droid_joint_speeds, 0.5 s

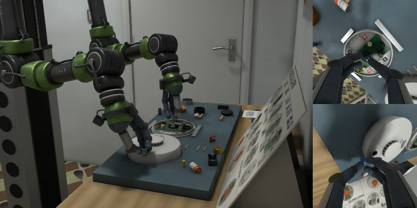R joints 14 -7 111 -14 -79 -96, 492 -288 81, 37 35 -86, -7 93 35, 1, tips 0 -11 145, 12 11 147, -12 4 145. L joints -29 5 98 9 -71 157, 485 -2 77, -2 13 -99, 64 -76 -11, 12, tips 0 15 145, 12 -14 146, -12 -13 146. Torso joints 761. Base. Camera 798 -1022 431, -33 90 -28, 94 33 -3

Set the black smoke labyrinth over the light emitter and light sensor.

[-0.45, 0.07, 0.06, 0.12, -0.09, -0.31, 1.00, 0.000, 0.000, 0.000, 0.000, 0.000, 0.000, 0.000, 0.000, 0.000, 0.55, -0.11, 0.10, 0.21, 0.05, -0.16, 0.63, 0.000, 0.035, 0.001, 0.000, -0.034, 0.000, 0.000, -0.036, 0.000, 0.000, 0.000, 0.000, 0.000]
